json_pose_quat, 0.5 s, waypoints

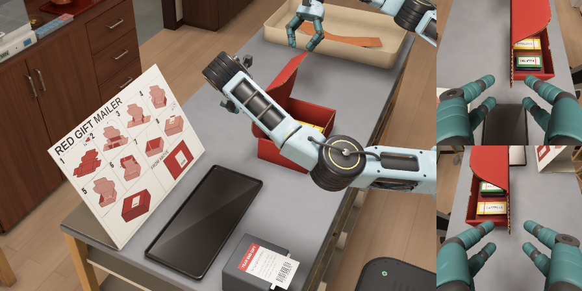R 586 -188 1072, -1 61 -79, 100 0 -2, 40, tips 19 -28 131, 19 28 131, -19 28 131, -19 -28 131. L 590 191 1071, -1 -62 -79, -100 0 1, 40, tips 19 28 131, 19 -28 131, -19 -28 131, -19 28 131. Base. Camera 186 1087 1764, 37 -67 -64, -88 -47 -1
{"right": {"position": [0.586, -0.188, 1.072], "rotation": [0.235, -0.672, -0.666, -0.224], "gripper": 0.040, "thumb": [0.019, -0.028, 0.131], "index": [0.019, 0.028, 0.131], "middle": [-0.019, 0.028, 0.131], "ring": [-0.019, -0.028, 0.131]}, "left": {"position": [0.590, 0.191, 1.071], "rotation": [0.233, 0.668, -0.669, 0.228], "gripper": 0.040, "thumb": [0.019, 0.028, 0.131], "index": [0.019, -0.028, 0.131], "middle": [-0.019, -0.028, 0.131], "ring": [-0.019, 0.028, 0.131]}, "base": [0.000, 0.000, 0.000]}

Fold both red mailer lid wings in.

{"right": {"position": [0.585, -0.166, 1.043], "rotation": [0.235, -0.671, -0.666, -0.225], "gripper": 0.029, "thumb": [0.019, -0.022, 0.131], "index": [0.019, 0.023, 0.131], "middle": [-0.019, 0.023, 0.131], "ring": [-0.019, -0.023, 0.131]}, "left": {"position": [0.589, 0.167, 1.042], "gripper": 0.029, "thumb": [0.019, 0.022, 0.131], "index": [0.019, -0.023, 0.131], "middle": [-0.019, -0.023, 0.131], "ring": [-0.019, 0.023, 0.131]}}
